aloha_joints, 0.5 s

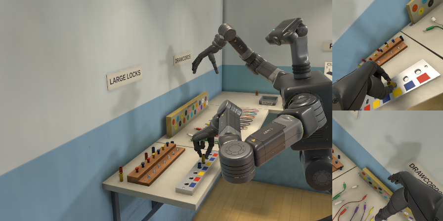R joints 118 60 -64 106 -96 102 -137, 480 -293 324, 0 0 -100, 100 0 0, 96, tips 15 -12 123, 21 106 124, 4 106 125, -13 107 122, -28 104 102. L joints 77 50 -70 138 46 -92 72, 420 143 56, 1 0 -100, -99 13 -1, 2, tips 15 -33 124, 17 -56 126, 6 -45 63, -10 -43 56, -22 -42 51. Torso joints 178. Base. Camera 224 1294 583, 28 -92 -28, -96 -28 -4
[1.351, 0.881, -1.219, 2.416, 0.797, -1.608, 1.262, 0.02, 0.015, -0.033, 0.124, 0.017, -0.056, 0.126, 0.006, -0.045, 0.063, -0.010, -0.043, 0.056, -0.022, -0.042, 0.051, 2.061, 1.042, -1.110, 1.850, -1.684, 1.782, -2.383, 1.00, 0.015, -0.012, 0.123, 0.021, 0.106, 0.124, 0.004, 0.106, 0.125, -0.013, 0.107, 0.122, -0.028, 0.104, 0.102, 0.178, 0.000, 0.000, 0.000]

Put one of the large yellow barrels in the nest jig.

[1.346, 0.856, -1.232, 2.380, 0.810, -1.631, 1.261, 0.00, 0.016, -0.044, 0.121, 0.018, -0.046, 0.122, 0.006, -0.045, 0.063, -0.010, -0.044, 0.055, -0.021, -0.041, 0.051, 2.061, 1.042, -1.110, 1.851, -1.684, 1.782, -2.383, 1.00, 0.015, -0.012, 0.123, 0.021, 0.106, 0.124, 0.004, 0.106, 0.125, -0.013, 0.107, 0.122, -0.028, 0.104, 0.102, 0.178, 0.000, 0.000, 0.000]
